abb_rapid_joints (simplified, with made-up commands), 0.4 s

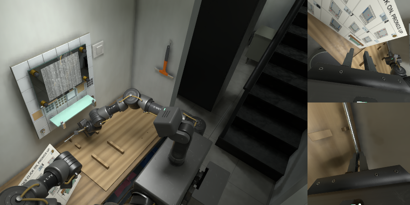R joints 88 5 -121 67 -44 -28 -115, 738 -100 79, 66 -4 -75, 75 -4 66, 7. L joints 129 39 -125 139 -57 -12 -132, 467 239 267, 41 -11 -91, 61 -70 36, 30. Torso joints 763. Base. Camera -57 506 1315, 31 -64 -70, -84 -54 12
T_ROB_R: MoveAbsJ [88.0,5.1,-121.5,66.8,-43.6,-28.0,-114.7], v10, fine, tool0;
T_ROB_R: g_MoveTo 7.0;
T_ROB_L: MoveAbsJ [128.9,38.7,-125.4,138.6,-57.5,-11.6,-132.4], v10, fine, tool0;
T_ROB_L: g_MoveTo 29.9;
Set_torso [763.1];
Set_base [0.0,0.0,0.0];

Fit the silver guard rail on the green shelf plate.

T_ROB_R: MoveAbsJ [95.8,8.1,-115.3,90.6,-61.9,-35.4,-95.7], v300, fine, tool0;
T_ROB_R: g_MoveTo 0.1;
